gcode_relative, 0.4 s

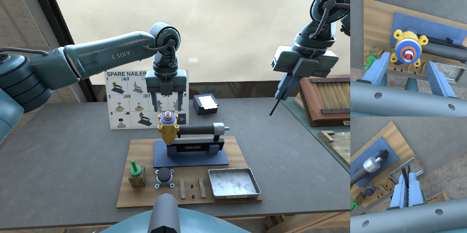R 451 -326 353, 0 1 -100, -39 -92 -1, 4. L 499 0 283, 0 -1 -100, -1 -100 1, 66. Base. Head -3 42. Camera 113 -4 593, 74 -4 -67, -5 -100 0

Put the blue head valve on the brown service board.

T1 G91 G1 X0.0 Y0.0 Z0.0 A0.0 B0.0 C0.0 S0.4
T2 G91 G1 X1.0 Y0.4 Z-36.7 A0.0 B0.0 C0.5 S66.0
